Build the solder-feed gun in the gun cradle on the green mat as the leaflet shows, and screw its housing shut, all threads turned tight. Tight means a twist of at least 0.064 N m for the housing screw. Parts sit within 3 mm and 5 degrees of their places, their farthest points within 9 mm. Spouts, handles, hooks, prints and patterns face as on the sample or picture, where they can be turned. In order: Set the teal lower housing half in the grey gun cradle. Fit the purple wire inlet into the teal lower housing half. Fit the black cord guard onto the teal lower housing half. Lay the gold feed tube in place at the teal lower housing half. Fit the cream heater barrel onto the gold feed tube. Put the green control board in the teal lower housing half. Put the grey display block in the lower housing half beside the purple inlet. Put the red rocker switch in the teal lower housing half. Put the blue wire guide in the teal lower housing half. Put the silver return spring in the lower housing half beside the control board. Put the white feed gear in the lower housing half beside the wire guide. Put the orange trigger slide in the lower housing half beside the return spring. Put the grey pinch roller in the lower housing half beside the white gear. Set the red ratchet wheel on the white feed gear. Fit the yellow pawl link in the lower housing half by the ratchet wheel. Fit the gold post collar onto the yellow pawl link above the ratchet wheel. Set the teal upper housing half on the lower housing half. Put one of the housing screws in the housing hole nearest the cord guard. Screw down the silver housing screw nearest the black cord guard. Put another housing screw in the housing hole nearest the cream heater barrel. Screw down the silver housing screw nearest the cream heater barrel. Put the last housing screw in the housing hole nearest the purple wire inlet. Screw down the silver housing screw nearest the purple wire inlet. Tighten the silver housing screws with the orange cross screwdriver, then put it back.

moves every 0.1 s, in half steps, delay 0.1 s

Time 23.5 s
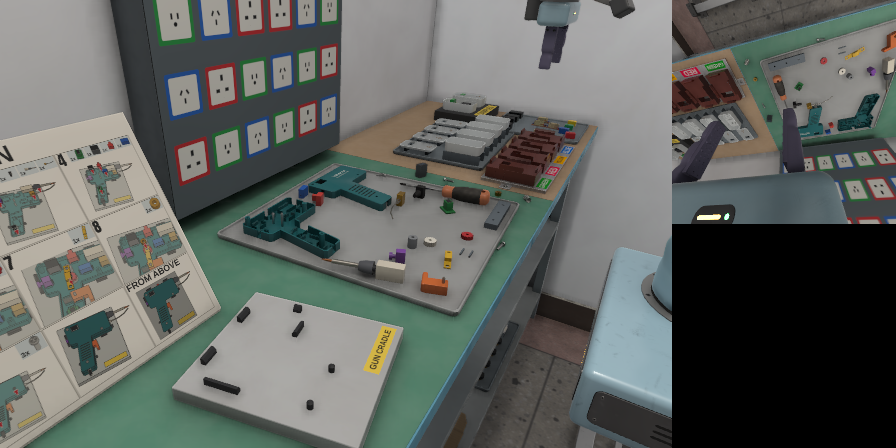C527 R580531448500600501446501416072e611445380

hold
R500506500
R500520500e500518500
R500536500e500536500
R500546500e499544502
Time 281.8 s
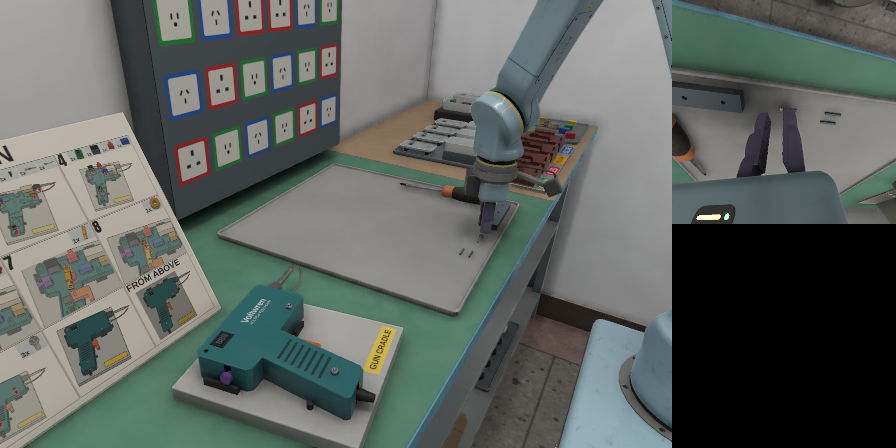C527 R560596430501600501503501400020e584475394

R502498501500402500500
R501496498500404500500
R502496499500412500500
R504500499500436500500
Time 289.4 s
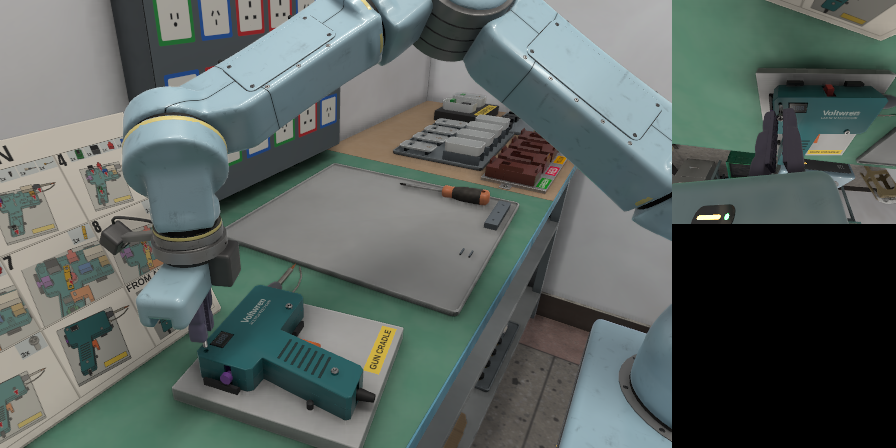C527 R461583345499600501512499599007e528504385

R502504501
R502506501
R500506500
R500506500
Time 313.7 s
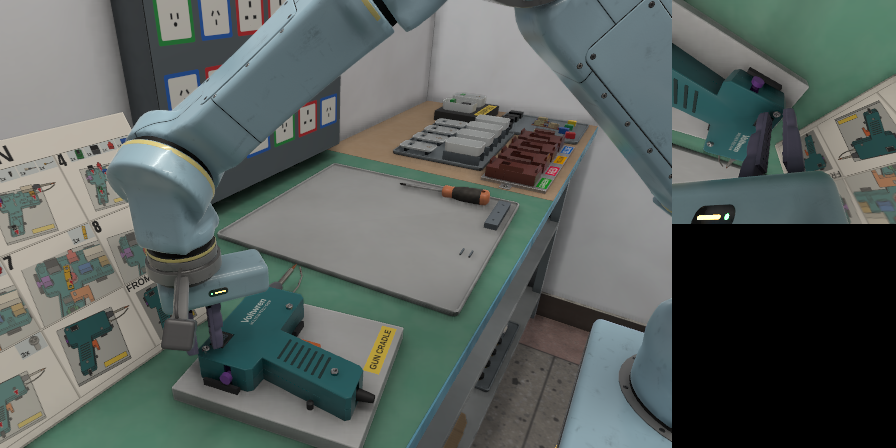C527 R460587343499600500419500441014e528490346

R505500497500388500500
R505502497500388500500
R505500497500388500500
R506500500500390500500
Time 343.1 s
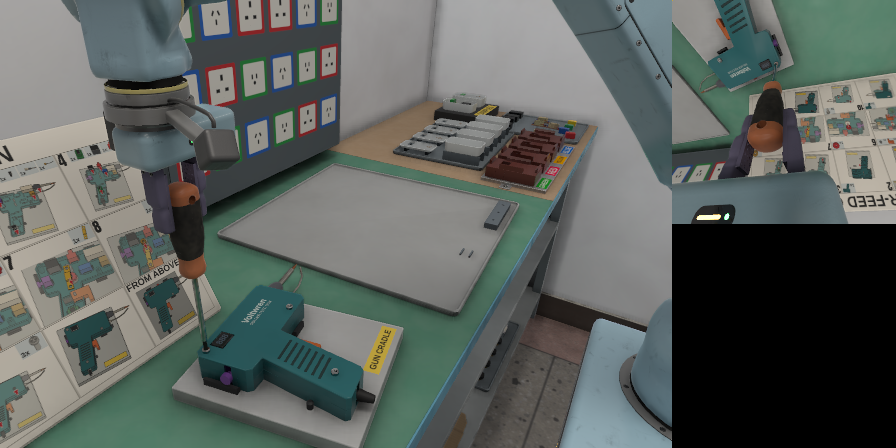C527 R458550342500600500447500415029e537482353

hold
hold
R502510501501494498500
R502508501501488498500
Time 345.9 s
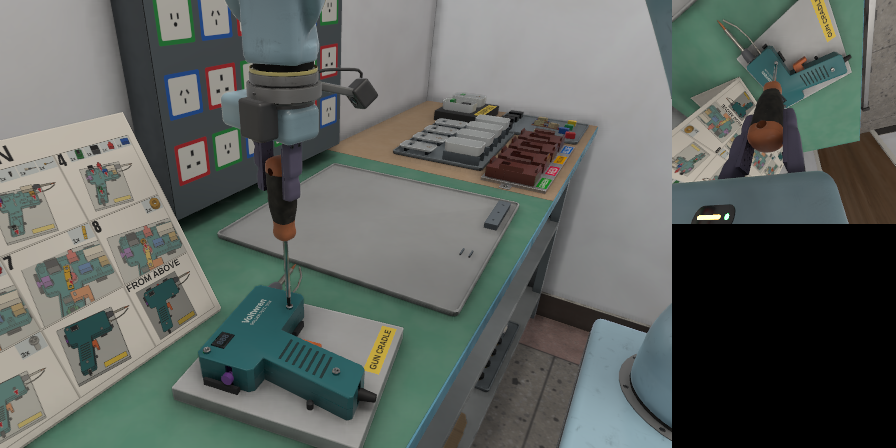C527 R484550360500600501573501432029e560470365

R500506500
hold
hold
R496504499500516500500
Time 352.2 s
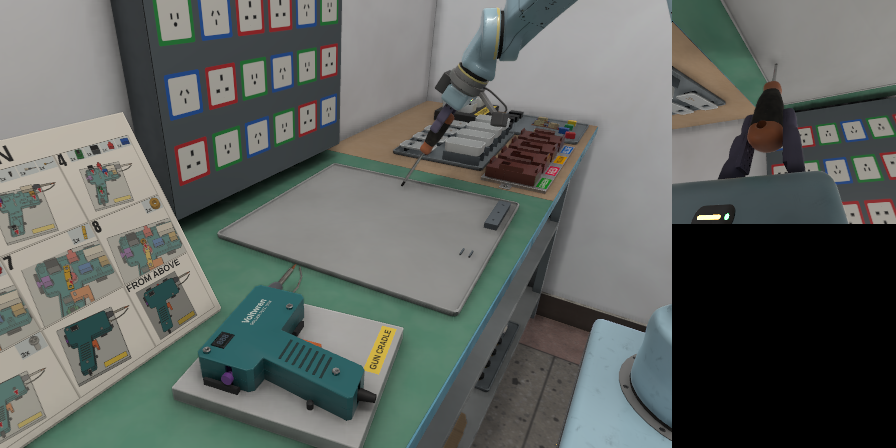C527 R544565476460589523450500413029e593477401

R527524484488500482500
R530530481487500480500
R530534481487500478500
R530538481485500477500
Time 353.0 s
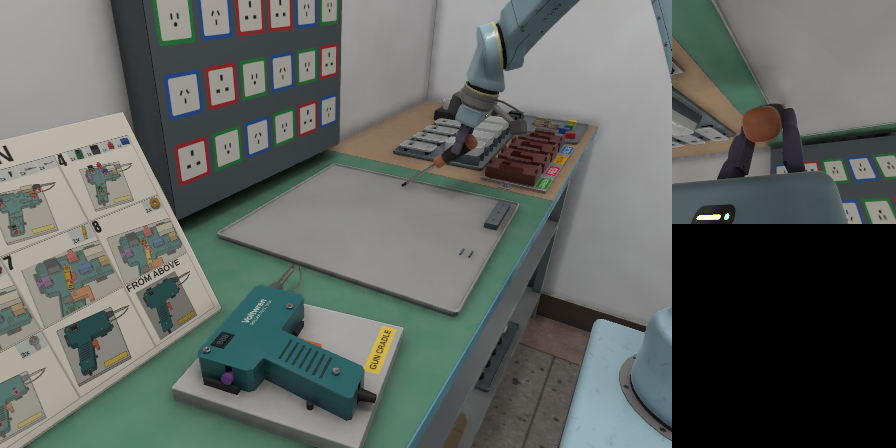C527 R556577470484598510450500413029e586480402

R523546485486500476500
R518548486485500477500
R515548490488498482500
R515546490491498487500
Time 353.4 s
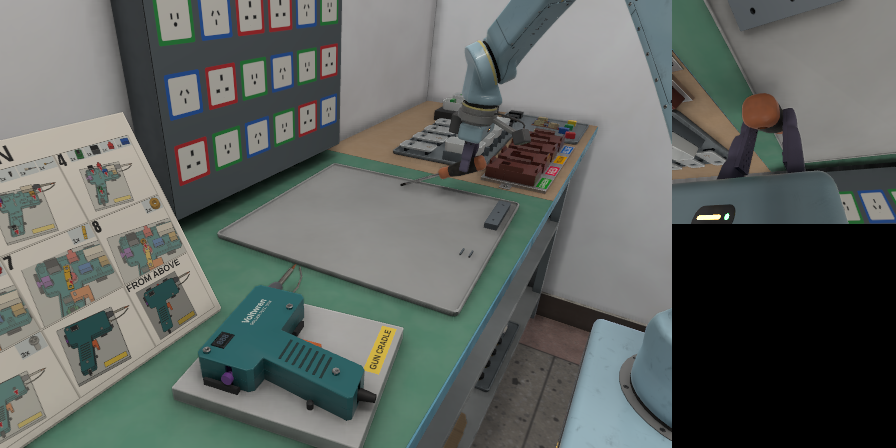C527 R559585467496600503450500414029e581484406

R513542491
R510538492
R507534496
R505530495
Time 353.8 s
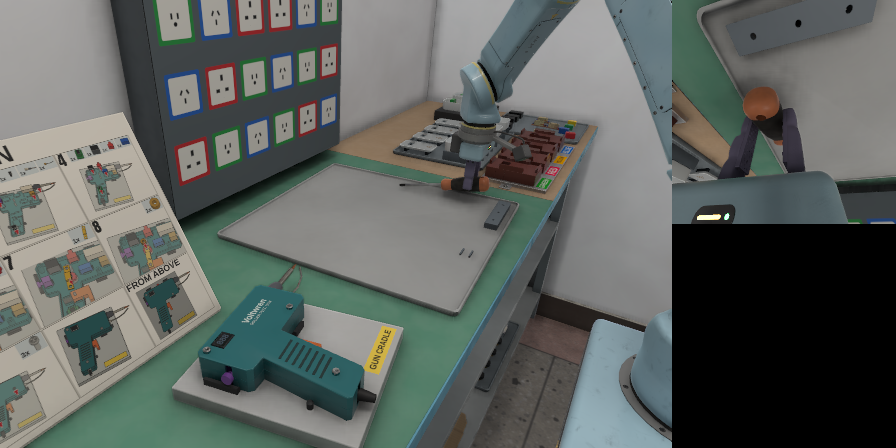C527 R562593466499600501450500413029e580487409

R503522497
R502514499
R502510499
R501508498
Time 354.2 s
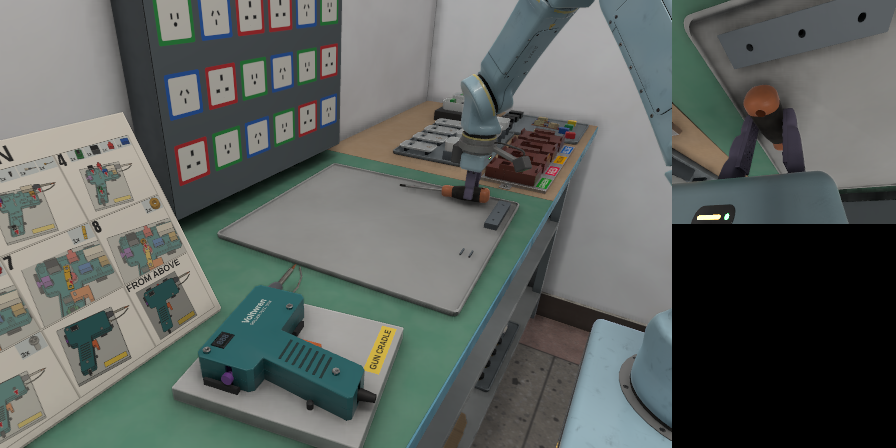C527 R562597466499600501450500413029e580488411

hold
R501506498497500497513
hold
hold
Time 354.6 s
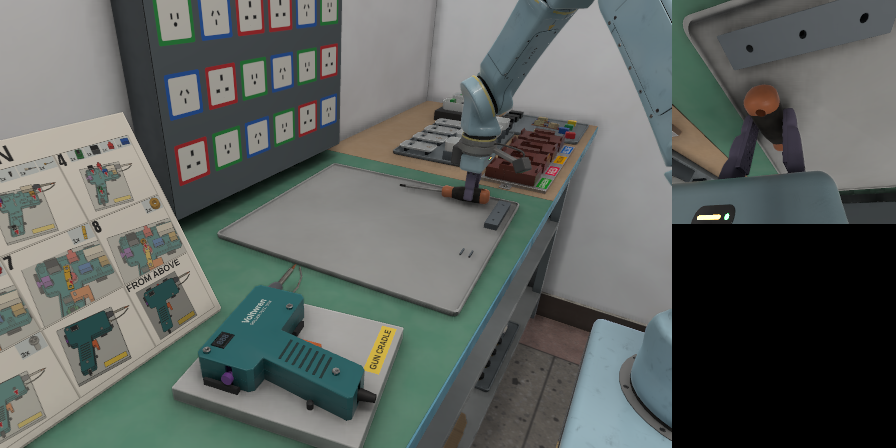C527 R562597466499600501450500413031e580488411

hold
hold
hold
hold
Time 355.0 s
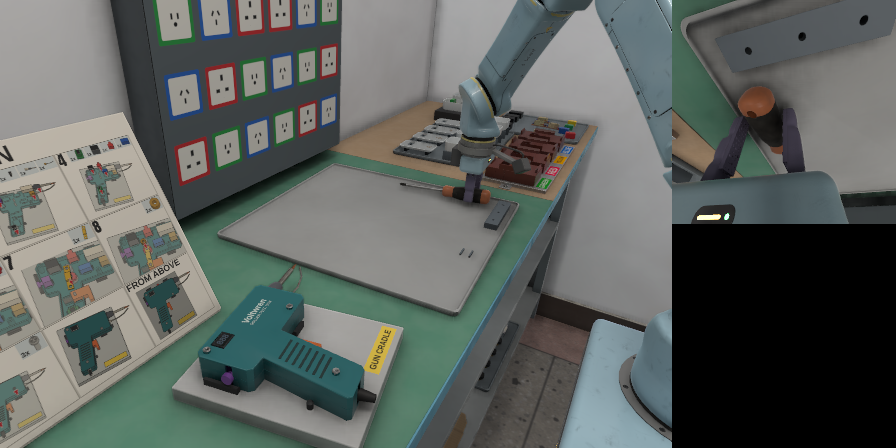C527 R562598466500600500450500413042e579488411

hold
R499498498
R497494495
R497484497
R501470498
R507444496
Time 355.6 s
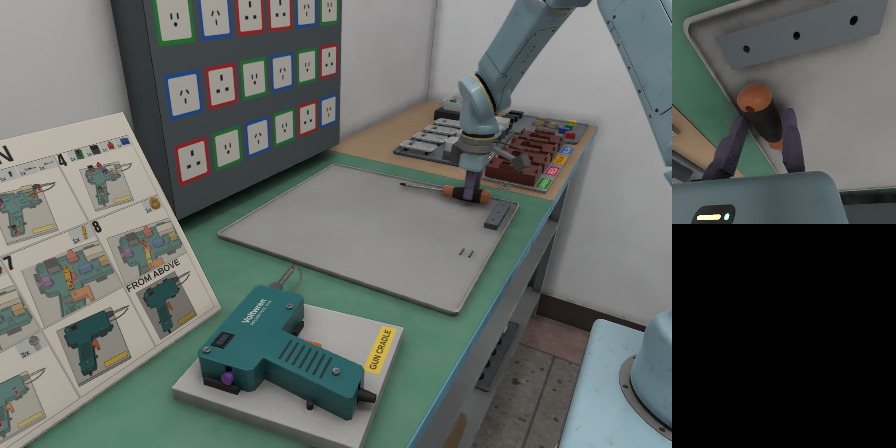C527 R562594465500600500450500413042e580487409

R515422491500502500530
R522414487
R525420484
R523440485
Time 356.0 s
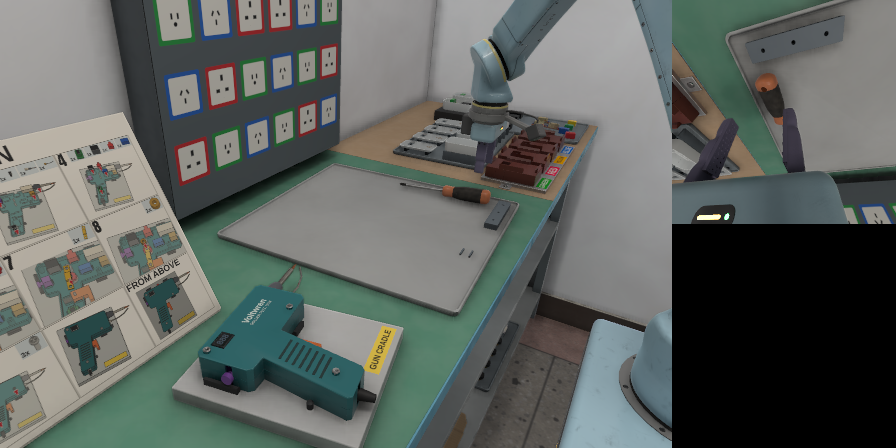C527 R567575462500600500450500414072e584478399

R515464490
R507484496
hold
hold
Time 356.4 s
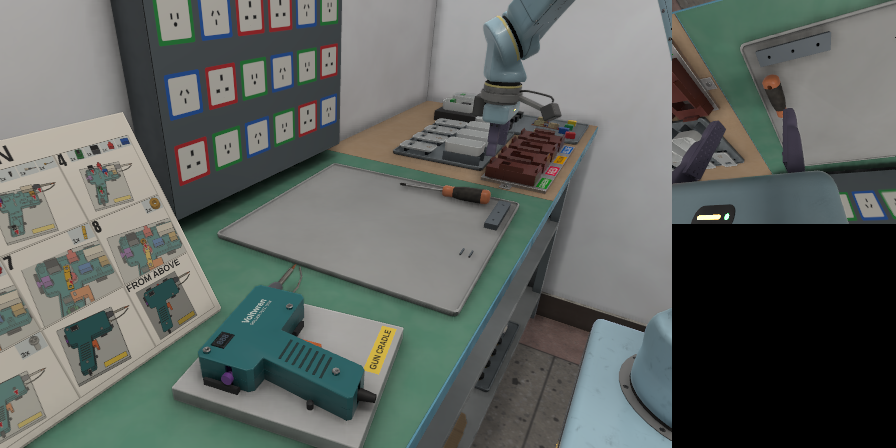C527 R568572461500600500450500414072e586475396

hold
hold
hold
hold
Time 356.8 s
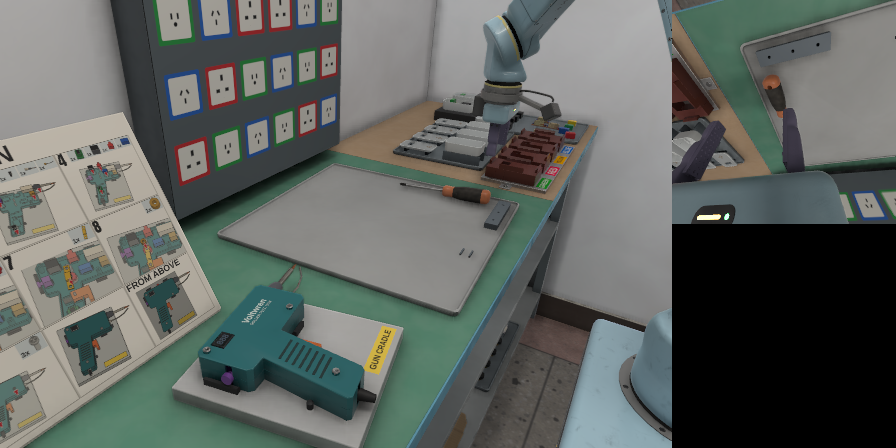C527 R568572461500600500450500414072e586475396

hold
hold
hold
hold
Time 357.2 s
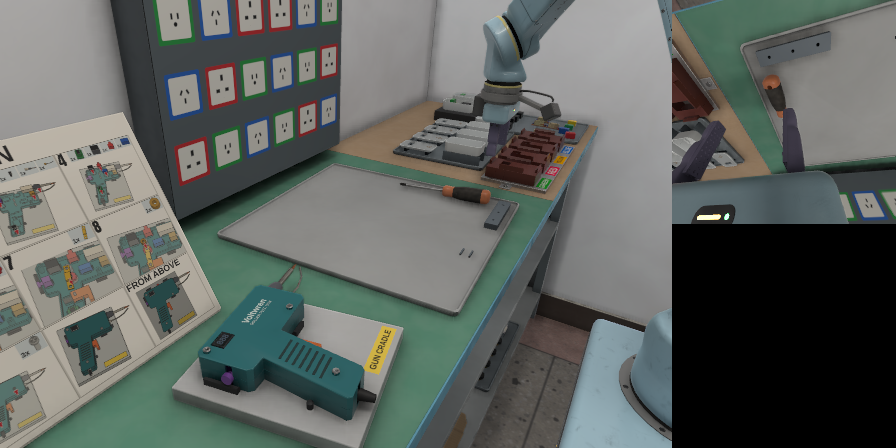C527 R568572461500600500450500414072e586475396

done
